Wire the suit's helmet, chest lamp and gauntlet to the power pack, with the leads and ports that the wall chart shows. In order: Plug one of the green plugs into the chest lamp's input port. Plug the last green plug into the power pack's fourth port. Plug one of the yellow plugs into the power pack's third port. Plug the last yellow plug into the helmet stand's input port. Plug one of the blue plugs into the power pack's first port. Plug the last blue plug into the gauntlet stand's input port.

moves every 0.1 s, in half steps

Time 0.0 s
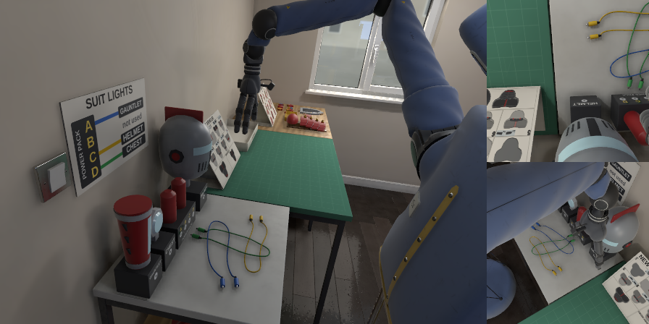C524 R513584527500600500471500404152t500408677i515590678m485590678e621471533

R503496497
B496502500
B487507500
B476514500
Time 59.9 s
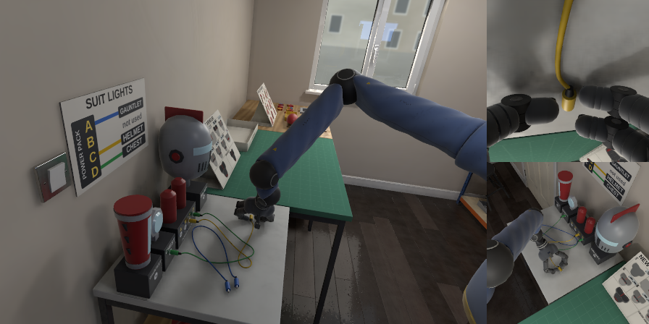C524 R524675502488577562402479506016t500480659i515519660m485518660e594542507

R503504497
R503502497
hold
Ri500499500
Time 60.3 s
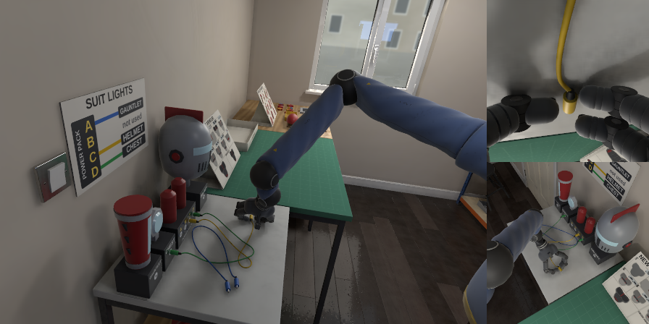C524 R524676502487577562402479506016t500480659i515519660m485518660e594542508

Rt500504500i500496500m500496500
Rt500505500
Ri500496501m500496501
Rt500504500i500496501m500496501
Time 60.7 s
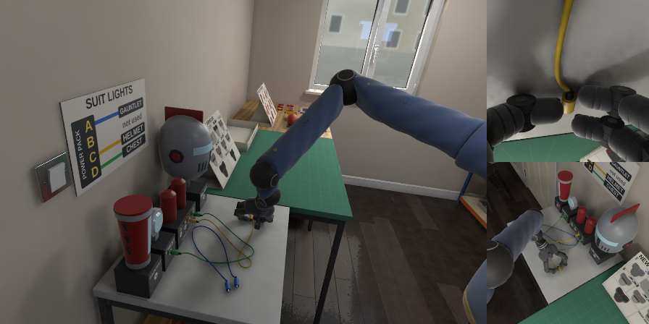C524 R523676502487577562402479506009t500485659i515518660m485514660e595542508

Rt500503500i500495500m500495500
Rt500503500i500495500m500494500
Rt500504500i500499500m500495500
hold
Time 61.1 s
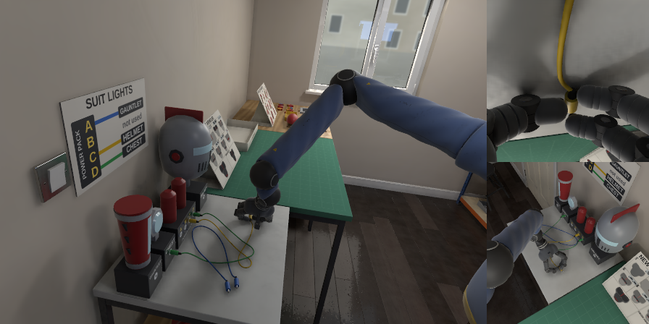C524 R523676502487577562402479506002t500488659i515518660m485508661e595542508

Rt500499500m500499500
Rt500505496i500493498m500495497
Rt500513491i500487495m500489493
Rt500518487i500482491m500485490
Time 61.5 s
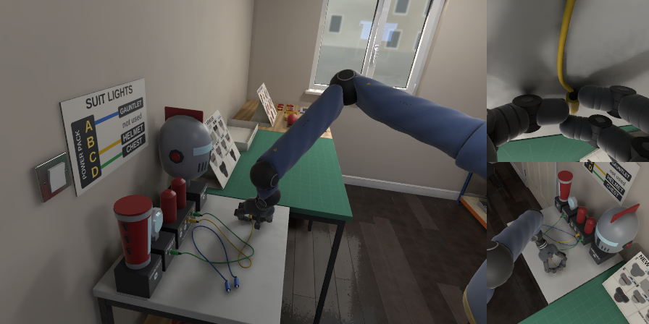C524 R524676502487577562402479506000t500490658i515519660m485502657e595542508

Rt500517488m500489493
R501494498t500517488i500481491e500496500
R501484498i500480491e503490500
R501474496i500480490e504488501
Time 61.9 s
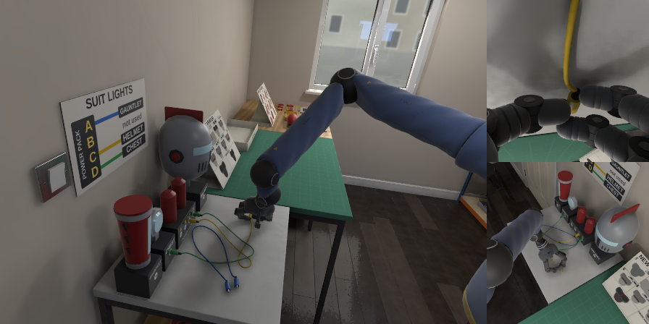C524 R524674502487577562402479506000t500491658i515519662m485501657e595541507

R502468491500500500500t500513491i500481490m500493496e506490502
R502464491t500511493i500485493m500496498e506488502
R501468493t500508495i500488494m500498499e504486498
R499480494t500507495m500498499e501494498
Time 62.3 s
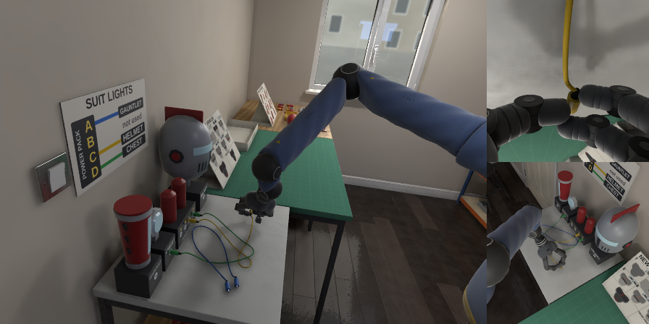C524 R524668501487577562402479506000t500491658i515519662m485501657e596537507

R501492496
hold
hold
R493490502501490498500
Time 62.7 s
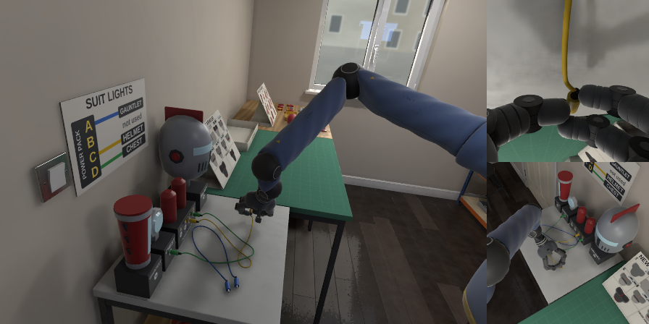C524 R523668501487577562402479505000t500490658i515519662m485501657e596537507

R484480507501478498500
R472470516501462498500t500509494i500487494m500497498
R462466521503448497500e580492547
R456466526503442497500e592498551
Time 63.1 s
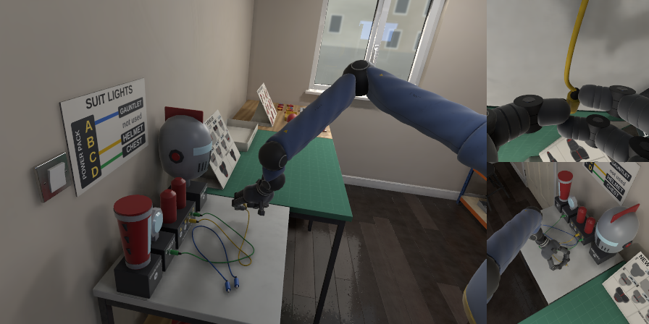C524 R516663505471577557405482476000t500490658i515519662m485501657e606535513

R453468526504442498500t500511492i500485492m500495497e601506553
R450474527504442498500t500513491i500483491m500493496e602516551
R450478527501442498500t500516489i500481490m500491495e599520546
R447482527501442498500t500517488i500480489m500490494e593522541
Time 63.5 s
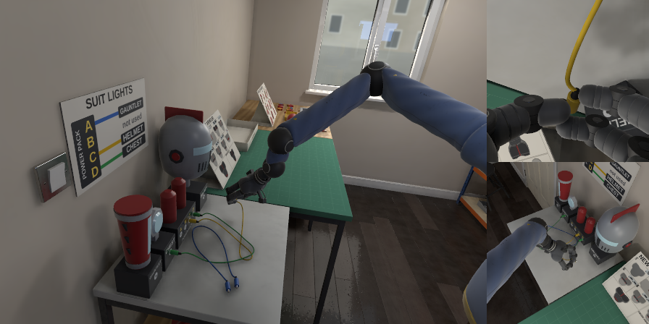C524 R505659511454577543421486440000t500491658i515519662m485500657e624535522

R447484527501440498500e584530536
R443484529501438498500t500518488i500479489e581556537
R443482529501438498500e572578535
R447480531501438498500e556574527
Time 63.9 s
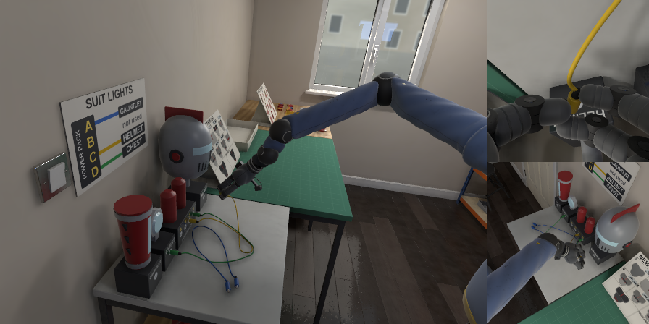C524 R493656516442579522453490412000t500492658i515519662m485500657e638544528

R445476530501438498500e526542513
R454478525503448500500e503514503
R465482515502462501500
R480486509500476500500
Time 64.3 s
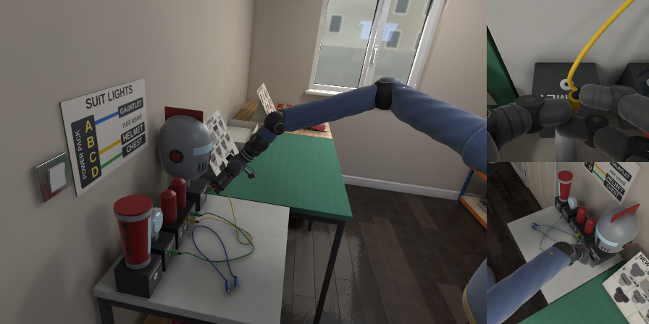C524 R484653521439579503484492402000t500492658i515519663m485500657e640548530

Rt500516489i500479489
Rt500513491i500482491m500494496
R503496497500500503500t500510494i500485493m500496498
Rt500508495i500486494m500498499
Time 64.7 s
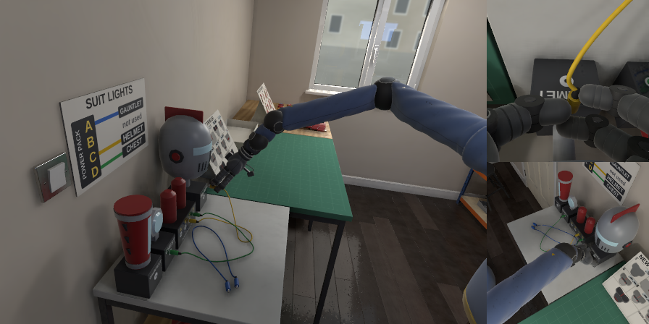C524 R484653522439579502487492401000t500491659i515519663m485501658e640548530

hold
R500506497i500487493m500497498
R498518499500500497500t500509494
R497532500e483530499
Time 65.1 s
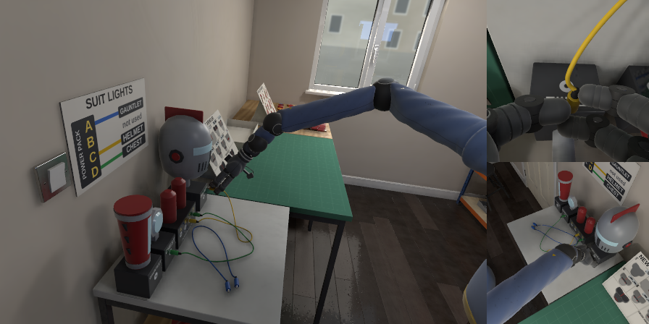C524 R483656522439580501487491401000t500491659i515519663m485501658e639549529

R494540501500498497500e480542499
R497546500
R493534499498500499500
R493522499
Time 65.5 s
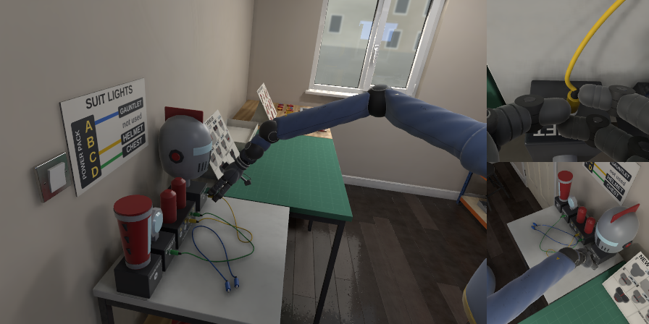C524 R482665522441581500487491401000t500491659i515519663m485501658e636555529

R493510499
R496504499
hold
hold
hold
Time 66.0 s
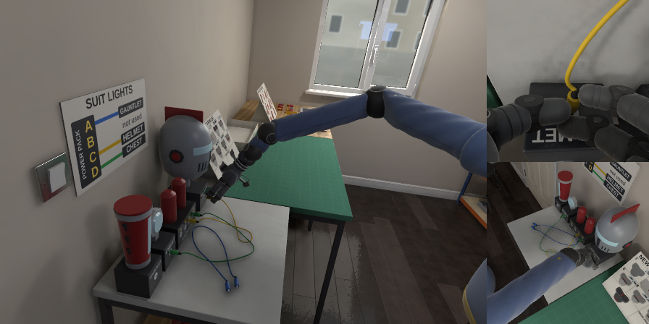C524 R481666522441581500487491401000t500491659i515519663m485501658e634556529

R500494497503500500500
R498494499
R494494498
R493496499
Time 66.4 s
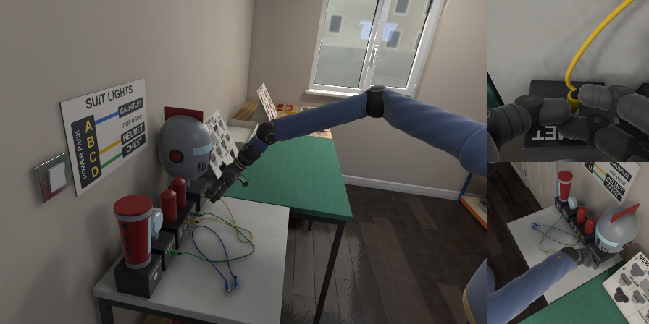C524 R480666523441581501487492401000t500491659i515519663m485501658e633556529

R491496498
R490494500500500503500
R490494500503500512500t500511492i500485492m500495497
R490496500506500525500t500513491i500483491m500493496
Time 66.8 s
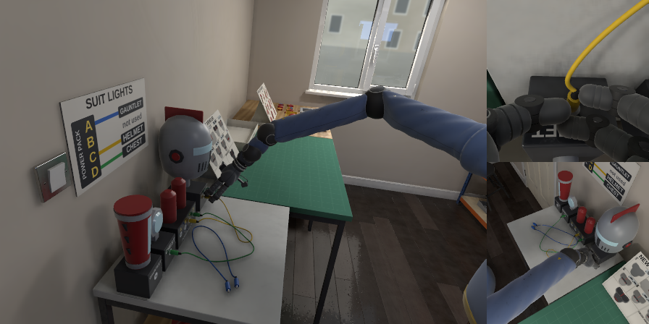C524 R479666523437578502488492401000t500491659i515519662m485501658e634557529

R493496499505500529500t500514490i500482491m500492495
R490494502504500527500t500516488i500480489m500491494e527526508
R487494500504502521500t500518487i500479488m500490493
R486494499503502512500t500518486i500478488m500489493
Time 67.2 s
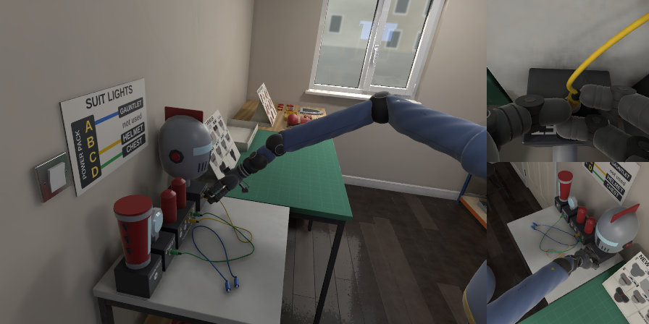C524 R478666523426567504488493401000t500491658i515519662m485500657e640562531

Rt500518487
hold
R487492500500500503500
hold
Ri500479489m500491493
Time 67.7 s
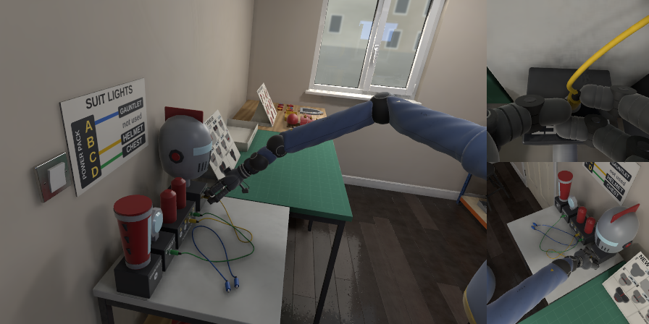C524 R478666523425566504489493401000t500491658i515520662m485499657e641562531

R496494499t500511491i500482491m500497496
R503496497t500499498i500492496m500509501
R503496497t500490500i500498498m500514502
Rt500489500i500500498m500515503
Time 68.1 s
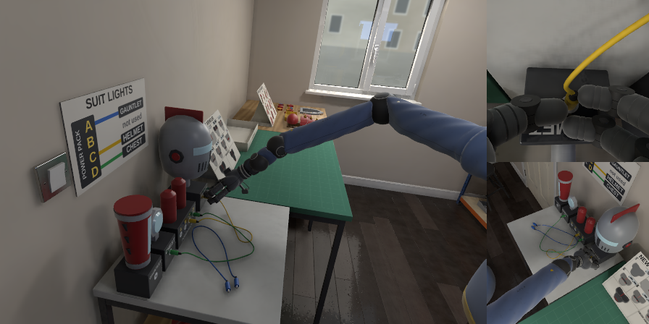C524 R477666522425566504489493401005t500486658i515518660m485509658e642563531

Rt500490501m500512502
R503494500t500496500m500507501
R507486498t500499500
R511476496
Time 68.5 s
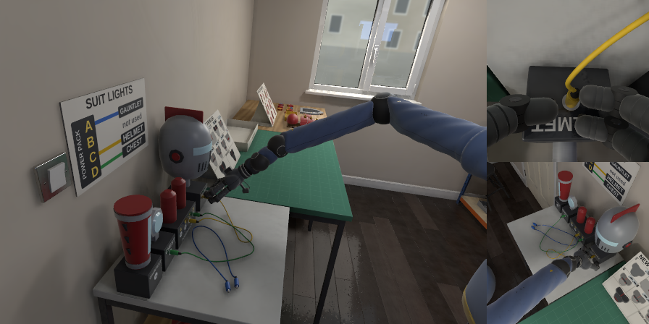C524 R478665523425566504488493401017t500479658i515519660m485518660e643563531

R521462493
R528456491
R521468493
R508486496
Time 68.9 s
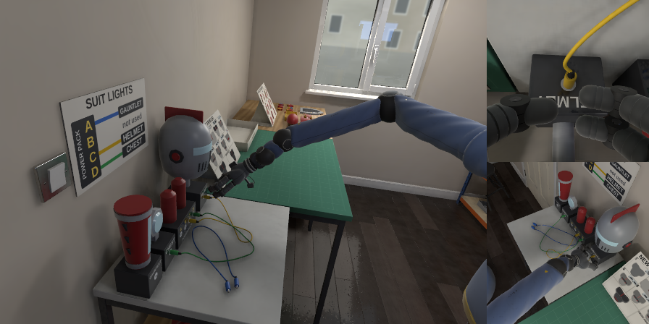C524 R483658522425565505488494401017t500480658i515519660m485518660e649561532

hold
hold
R506498479500490500500
R514498457503478500500e504498501
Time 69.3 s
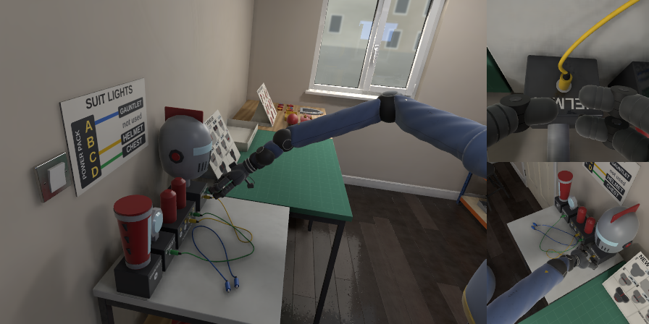C524 R483659520425566501493494400017t500480658i515519660m485518660e649561533

R521498429505464497500e500492500
R524498406506454492500e496490499
R527500393506448492500e491490498
R528496392506446492500e481484495
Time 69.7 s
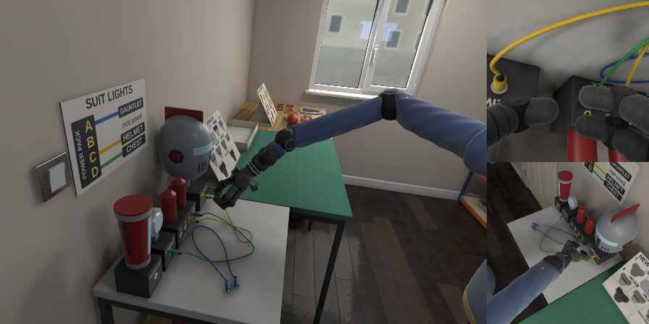C524 R488659500430569480525498403017t500480658i515519660m485518660e649558532

R528496392506444492500e474482494
R528494392506444492500e463482491
R528496392506444492500e453478488
R528496389506444492500e440476482
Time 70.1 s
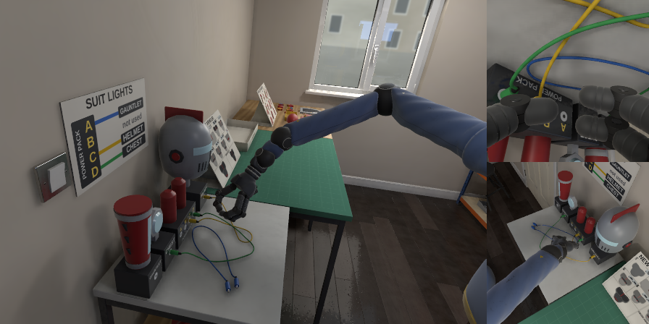C524 R494659477446574460561501421017t500480658i515519660m485518660e643554531

R528496389505444491500e432472479
R529496390505444491500e431482478
R529496390506444492500e428494475
R528496389508442491500
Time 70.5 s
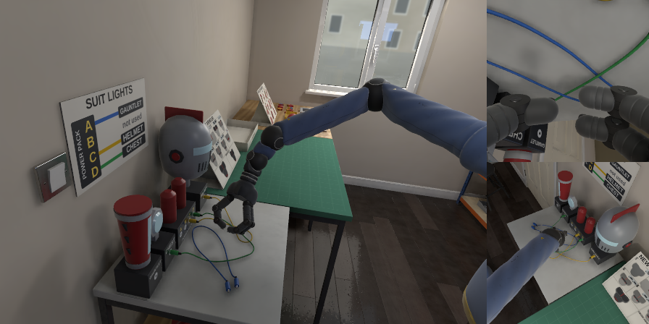C524 R501659454469578446587500450017t500480658i515519660m485518660e630550527

R526498388508442491500
R525506389508444491500
R527522393508444491500
R525534402506446492500
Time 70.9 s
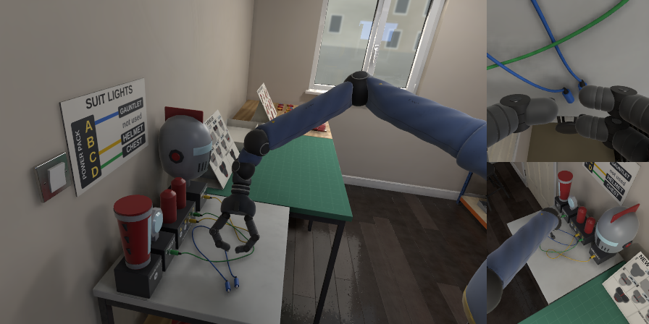C524 R506663432497582444599496489017t500480658i515519660m485518660e609544517

R520534424505456494500
R514526450504470495500e433514459
R508512473503484497500e467520484
hold
